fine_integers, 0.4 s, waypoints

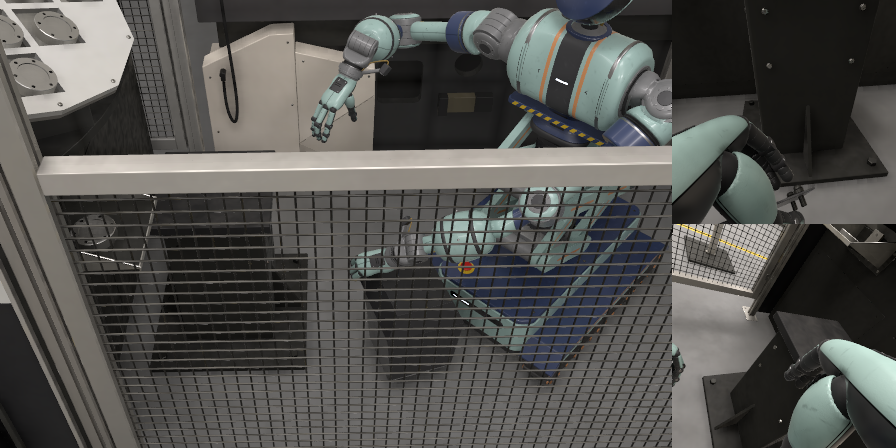R 409 -443 590, 0 -1 -100, 100 0 0, 96, tips 15 -12 123, 21 106 124, 4 106 125, -13 107 122. L 506 -248 278, -31 -40 -86, -83 56 4, 30, tips 15 -24 124, 21 -69 125, 4 -69 125, -12 -69 122. Camera 1556 682 1793, -51 -51 -70, -70 72 -1
40950,-44328,59049,22251,22160,-95,9600,1493,-1202,12307,2112,10564,12425,394,10632,12533,-1255,10667,12163,50628,-24787,27807,12478,-23269,2867,3043,1508,-2368,12379,2103,-6901,12519,411,-6921,12522,-1204,-6930,12151

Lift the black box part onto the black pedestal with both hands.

40953,-44323,59055,22238,22166,-74,9600,1492,-1200,12307,2113,10562,12425,393,10631,12533,-1256,10666,12164,49981,-24830,31468,12480,-23277,2869,5212,1495,-1282,12450,2100,-8117,12521,414,-8131,12523,-1207,-8158,12155
